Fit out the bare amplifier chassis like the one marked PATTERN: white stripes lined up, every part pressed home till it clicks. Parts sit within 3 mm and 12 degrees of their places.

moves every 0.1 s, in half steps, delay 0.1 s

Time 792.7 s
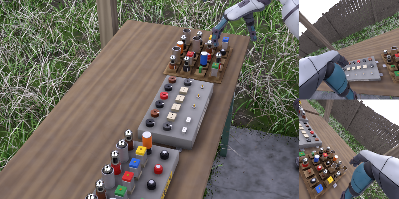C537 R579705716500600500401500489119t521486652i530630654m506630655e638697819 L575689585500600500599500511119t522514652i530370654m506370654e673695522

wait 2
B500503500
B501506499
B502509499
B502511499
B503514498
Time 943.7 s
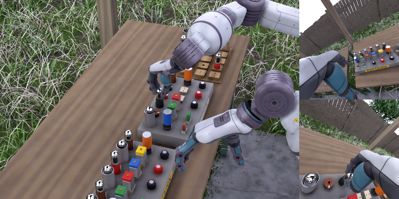C537 R506740576498600502437497577017t522540652i534577654m509578654e597687643 L536688431500600500600500500119t522514652i530370654m506370654e650698400

hold
hold
R497516501
R497498501
R497494501
R498494499
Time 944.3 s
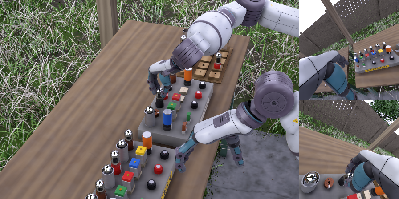C537 R506740576500600502436498577018t522539652i534578654m509578654e597686643 L535689431500600500600500500119t522514652i530370654m506370654e650698400

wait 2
R500498500t503528490i497485495m499485494
Rt501510497i499495498m500495498
Rt500499500i500501500m500501500
R500498500
R502486504m500501500
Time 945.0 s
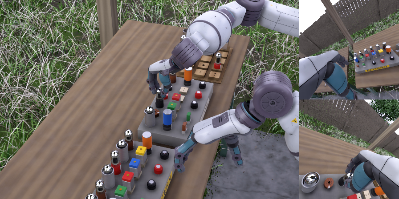C537 R506740576500600502436498577021t522537652i534579654m509579654e597686643 L535689431500600500600500500119t522514652i530370654m506370654e650698400

R506470513500498500500t500500499i500501500
R517458537500496500500t500498500i500503500m500503500
R532458562500492500500t500494500i500507500m500506500
R543468586500490500500t500490501i500509500m500509500
R548478598498488499500t500490501i499509500m500509500
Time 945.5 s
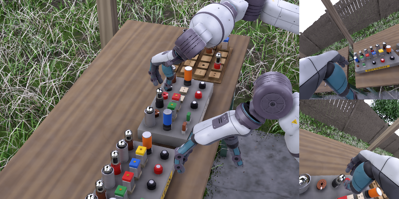C537 R510731585499600502433498574031t522533652i534585655m509584654e603682656 L535689431500600500600500500119t522514652i530370654m506370654e650698400

R550488602499488497500
R552492603499488497500
R553496601498488499500
R552498603498488499500
R552502603501488498500e579508596
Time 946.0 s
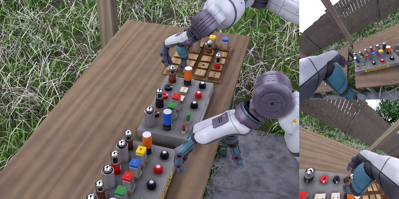C537 R524729611499600501425498567047t522525653i533592655m509592654e620684685 L535689431500600500600500500119t522514652i530370654m506370654e650698400

R552504603501488498500
R552506603499488497500
R552508603499488497500
R550508602499488497500
R552508603498488499500
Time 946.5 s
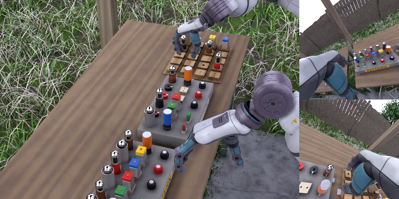C537 R538730638499600501418499558047t522525653i533592655m509592654e643690707 L535689431500600500600500500119t522514652i530370654m506370654e650698400

R552510603498488499500
R552512603500488500500e602530559
R551514600501488498500e604526553
R551516600499488497500
R551518600498488499500
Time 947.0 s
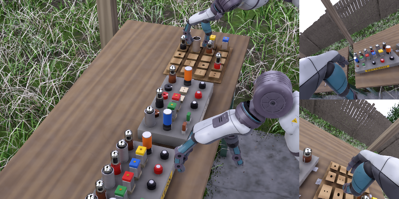C537 R552733665499600501412499548047t522525653i533592655m509592654e670698721 L535689431500600500600500500119t522514652i530370654m506370654e650698400

R550520602500488500500
R550520602500488500500
R549522599498488499500
R546524592498490499500
R541524582500490500500
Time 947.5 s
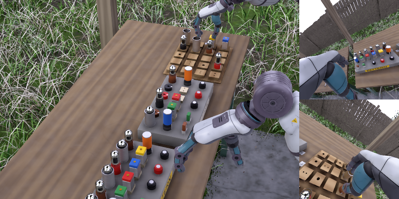C537 R566738691500600500407500538047t522525653i533592655m509592654e696708728 L535689431500600500600500500119t522514652i530370654m506370654e650698400

R534524566501492498500
R525524551501494498500
R515522533500496500500
R509520520
hold
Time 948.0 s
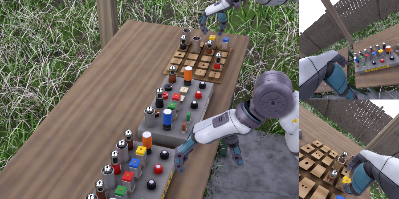C537 R573744705500600500405500532047t522525653i533592655m509592654e707712729 L535689431500600500600500500119t522514652i530370654m506370654e650698400

R501504503
R500500500
hold
R500502500t500504500i500498500m500498500
R501518498t500507500i500495500m500495500
R503536499t499510500i500492500m500492500
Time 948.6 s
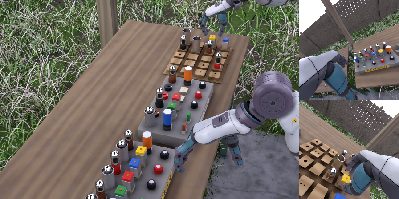C537 R573747705500600500405500532041t522528653i533590655m509590654e707712729 L535689431500600500600500500119t522514652i530370654m506370654e650698400

R503540499t499511500i500490500m500490500
R500532500t500506500i500489500m500489500
R500518500t500503500i500495500m500495500
R500510500t501507498i500498499m499498499
Rt503523493i499492497m499492496e501506498
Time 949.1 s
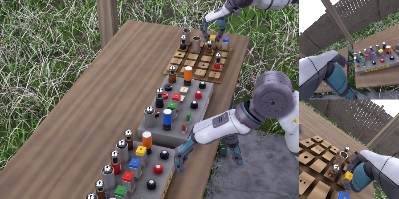C537 R573753705499600500405499532024t521536654i534581655m509581655e708712729 L535689431500600500600500500119t522514652i530370654m506370654e650698400

Rt504536485i498484494m499484492
Rt505539484i497481494m499482492
R500504500t505539483i497480493m499481492
Rt505538484
R500502500
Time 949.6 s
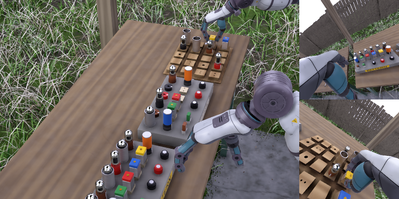C537 R574753705499600500405499532021t521539653i533580654m510580654e709713729 L535689431500600500600500500119t522514652i530370654m506370654e650698400

R500494500
R500478500
R500452500
R499430497
R495414485
R487410468
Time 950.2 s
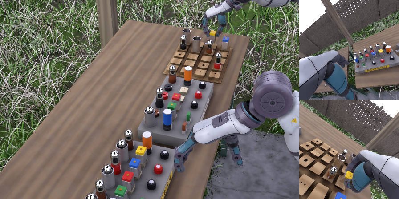C537 R574742705499600500405499532021t521538653i533580654m510580654e706711729 L535689431500600500600500500119t522514652i530370654m506370654e650698400

R476420443t504537484
R467434423e428470491
R463446411e425462489 Le504496500
R464452407
R465460405e423460480
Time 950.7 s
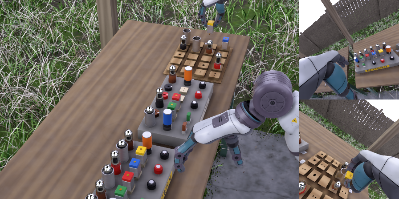C537 R566724688500600500405500532021t521539653i533580654m510580654e688703727 L535689431500600500600500500119t522514652i530370654m506370654e650698400

R464464402e422458478
R464464402
R462468401
R462472401
R462476401
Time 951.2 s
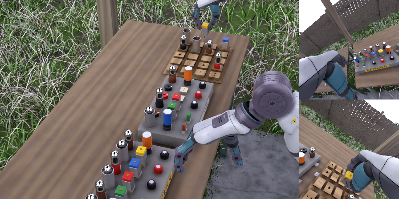C537 R556715662500600500405500532021t521539653i533580654m510580654e667693720 L535689431500600500600500500119t522514652i530370654m506370654e650698400

R461480400e420456455
R460482398
R461486396
R462494399
R462502399e427470443
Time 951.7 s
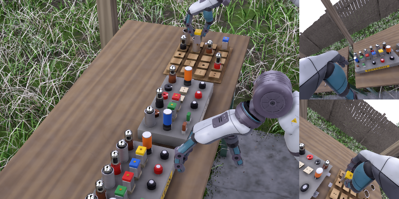C537 R545710633500600500405500532021t521539653i533580654m510580654e645684707 L535689431500600500600500500119t522514652i530370654m506370654e650699400

R462508399
R463518400
R463532404499498502500
R467550413
R471566426e450510452
